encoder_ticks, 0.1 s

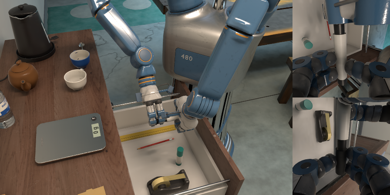R joints 35 75 27 118 -3 -30 -80, 458 -32 266, 49 51 -71, 50 49 71, 12, tips 0 -18 115, 15 16 117, -15 16 117. L joints -5 72 -11 90 22 46 30, 403 39 264, -40 -41 -82, -58 -58 57, 9, tips 0 16 107, 16 -16 109, -15 -16 110. Torso joints 297. Camera 1005 245 919, -65 -37 -67, -49 87 -1
2452,2896,2359,3391,2018,1710,1137,12,0,-18,115,15,16,117,-15,16,117,1991,2862,1927,3072,2302,2566,2384,9,0,16,107,16,-16,109,-15,-16,110,297

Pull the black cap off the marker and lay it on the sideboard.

2464,2886,2361,3361,2008,1755,1141,0,0,-2,104,15,2,108,-15,2,108,1992,2861,1927,3074,2302,2565,2383,0,0,6,99,15,-5,101,-15,-6,102,297
